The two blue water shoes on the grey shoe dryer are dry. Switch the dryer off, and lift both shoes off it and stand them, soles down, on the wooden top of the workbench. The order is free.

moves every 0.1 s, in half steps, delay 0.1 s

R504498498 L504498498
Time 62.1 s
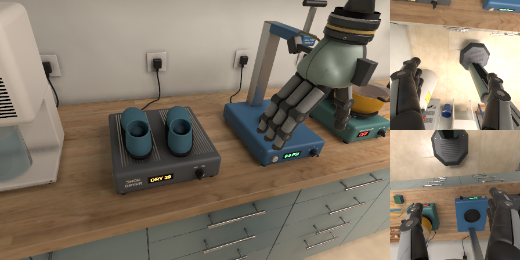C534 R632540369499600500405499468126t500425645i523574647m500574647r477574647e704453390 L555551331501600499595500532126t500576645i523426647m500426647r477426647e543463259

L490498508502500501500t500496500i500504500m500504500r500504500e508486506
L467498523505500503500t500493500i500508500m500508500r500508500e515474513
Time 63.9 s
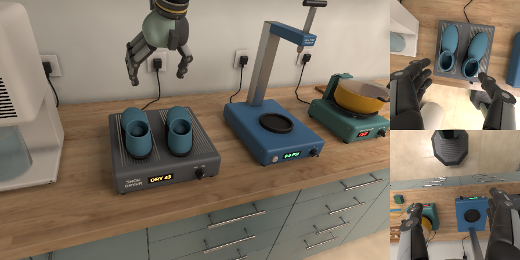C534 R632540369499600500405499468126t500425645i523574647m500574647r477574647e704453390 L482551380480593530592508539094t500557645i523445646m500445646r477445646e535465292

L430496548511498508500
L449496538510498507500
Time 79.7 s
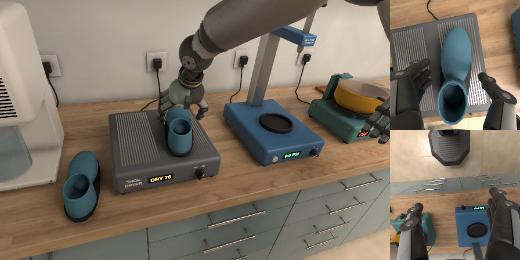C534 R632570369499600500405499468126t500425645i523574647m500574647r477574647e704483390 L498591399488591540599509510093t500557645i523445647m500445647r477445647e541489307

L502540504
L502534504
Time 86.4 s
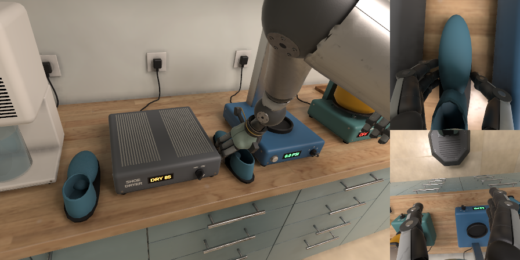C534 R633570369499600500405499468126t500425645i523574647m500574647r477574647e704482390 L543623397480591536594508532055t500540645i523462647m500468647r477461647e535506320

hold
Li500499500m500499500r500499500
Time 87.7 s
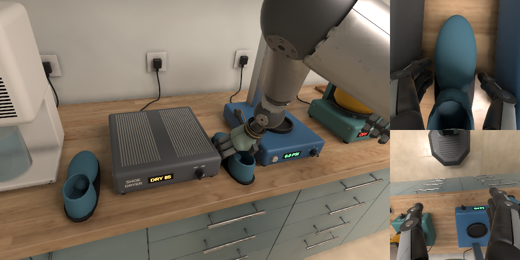C534 R633570369499600500405499468126t500425645i523574647m500574647r477574647e703482390 L543623397480591536594508532091t500555645i523447647m500446647r477446647e535506320

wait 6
L501500498
hold
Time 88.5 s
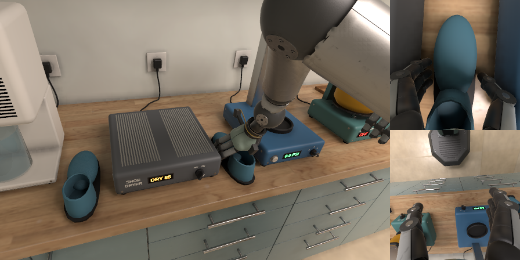C534 R632570369499600500405499468126t500425645i523574647m500574647r477574647e703482390 L542623397480591536594508532091t500555645i523447647m500446647r477446647e535506320

hold
hold
L503470500
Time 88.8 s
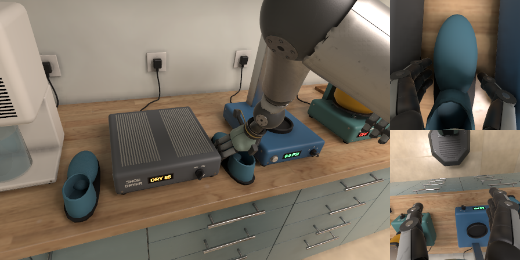C534 R632570369499600500405499468126t500425645i523574647m500574647r477574647e703482390 L542624397480591536594508532091t500555645i523447647m500446647r477446647e535506320

L503440500
L502416497
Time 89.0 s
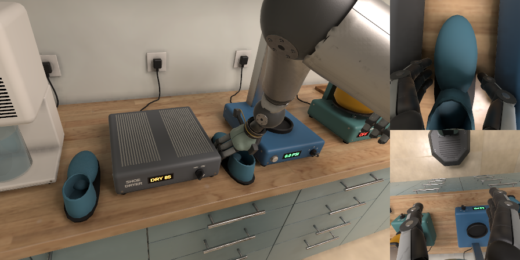C534 R632570369500600500405499468126t500425645i523574647m500574647r477574647e704483390 L542622397480591536594508532091t500555645i523447647m500446647r477446647e535505319

L502404494501498498500t500499500i500501500m500502500r500501500
L499406484503492495500t500495500i500504500m500505500r500505500e496474439
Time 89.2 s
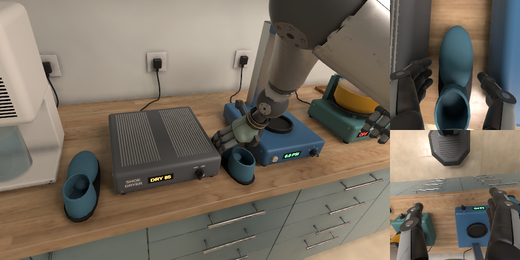C534 R632570369500600500405499468126t500425645i523574647m500574647r477574647e703482390 L542613397480591537594508532091t500555645i523447647m500446647r477446647e536501315

L495428469510486490500t500492500i500508500m500509500r500508500e484498425
L491454464518472481500t500489500i500510500m500511500r500511500e469524408
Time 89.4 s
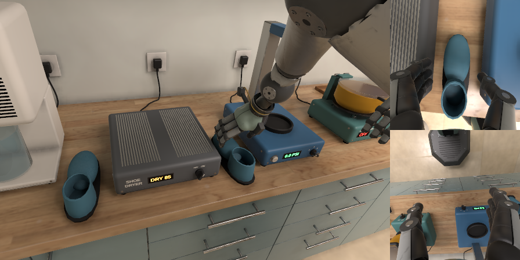C534 R633570369499600500405499468126t500425645i523574647m500574647r477574647e704482390 L542603395480591537594506534089t500554645i523448647m500448647r477447647e536497308

L489478463525462471500t500491500i500511500m500512500r500512500e463552403
L489490460529458469500t500493500i500511500m500512500r500512500e462578398
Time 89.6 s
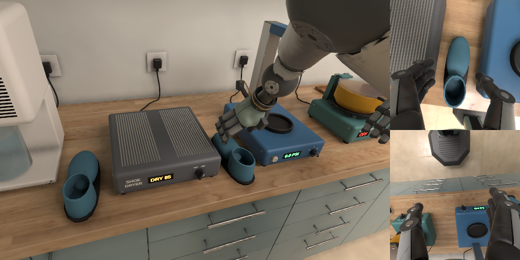C534 R633570369499600500405499468126t500425645i523574647m500574647r477574647e703483390 L541597392483589542590497543077t500549645i523453647m500454647r477453647e532500298

L490496459528458471500t500495500i500512500m500512500r500512500e464600397
L494500467520466478500t500494500i500512500m500512500r500512500
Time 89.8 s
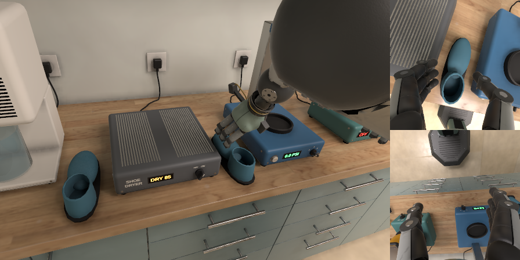C534 R632570369499600500405499468126t500425645i523574647m500574647r477574647e703482390 L540596388486586549581482556066t500545645i523460647m500461647r477460647e528508286

L499500477514480488500t500493500i500512500m500512500r500512500
L498498482510484490500t500491500i500512500m500511500r500511500
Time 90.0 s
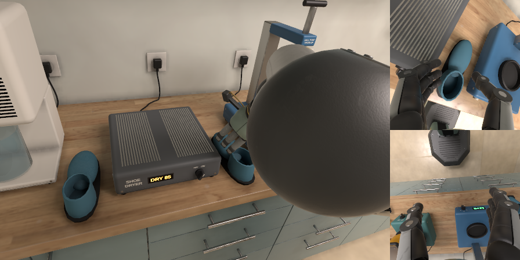C534 R632570369500600500405499468126t500425645i523574647m500574647r477574647e704482390 L539596384487583554570469564057t500542645i523466647m500468647r477467647e525519277

L498500482510484490500t500489500i500506500m500505500r500505500
L497500483510486490500t500488500i500505500m500504500r500505500e498648479
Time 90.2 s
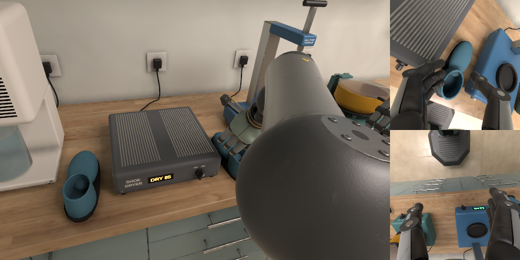C534 R633570369499600500405499468126t500425645i523574647m500574647r477574647e704483390 L538596382487581557565463567046t500538645i523473647m500474647r477474647e524528272

L499500480512484486500t500488500e511678491
L496502471517476483500t500497499i500504499m500504499r500504499e531654480
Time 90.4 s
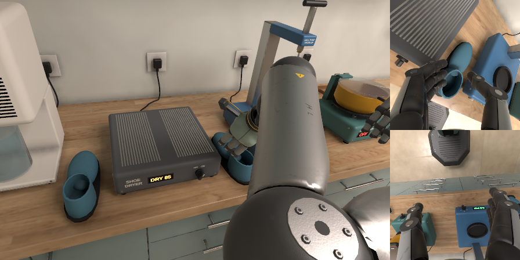C534 R633570369499600500405499468126t500425645i523574647m500574647r477574647e704482390 L538596381488579560560458568037t500532645i523476647m500477647r477476647e524545269

L495504462519468479500t500499500i500501500m500501500r500501500e540616460
L491502457522462476500t500497500e547586443
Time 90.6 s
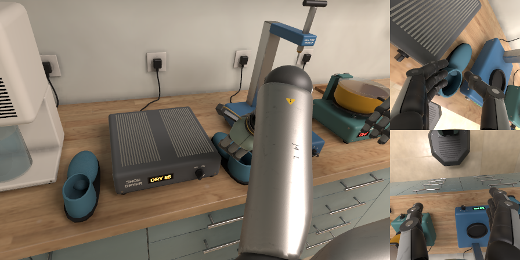C534 R632570369500600500405500468126t500425645i523574647m500574647r477574647e704483390 L538597379488576564551450570030t500527645i523478647m500478646r477479647e527563267

L490502454527460472500t500494499i500502500m500501500r500502500e559570426
L489504453528458471500t500489497i500505499m500504499r500505499e567556415
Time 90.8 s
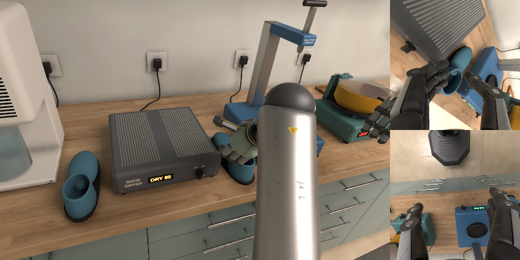C534 R632570369499600500405499468126t500425645i523574647m500574647r477574647e704483390 L536597375486572568536440571030t500527645i523479647m500479646r477479647e532573261

L489506453529456469500t500498500i500499500m500499500r500499500e576548416
L488506458529456469500i500498500r500498500e584558432
